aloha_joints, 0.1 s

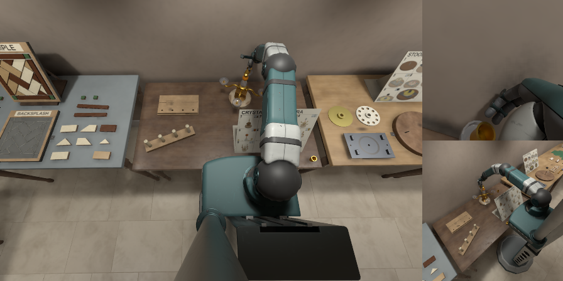R joints 7 78 51 16 13, 810 -71 183, 1 13 -99, 96 -29 -3, 41, tips 15 19 124, 24 75 125, 7 75 125. Torso joints 823. Base. Head 0 69. Camera -4 173 988, 36 0 -93, 0 -100 0
[0.124, 1.356, 0.886, 0.274, 0.219, 0.42, 0.015, 0.019, 0.124, 0.024, 0.075, 0.125, 0.007, 0.075, 0.125, 0.823, 0.000, 0.000, 0.000, 0.000, 1.200]

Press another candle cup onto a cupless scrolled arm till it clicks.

[0.134, 1.343, 0.903, 0.269, 0.218, 0.50, 0.015, 0.012, 0.124, 0.024, 0.082, 0.125, 0.007, 0.082, 0.125, 0.823, 0.000, 0.000, 0.000, 0.000, 1.198]
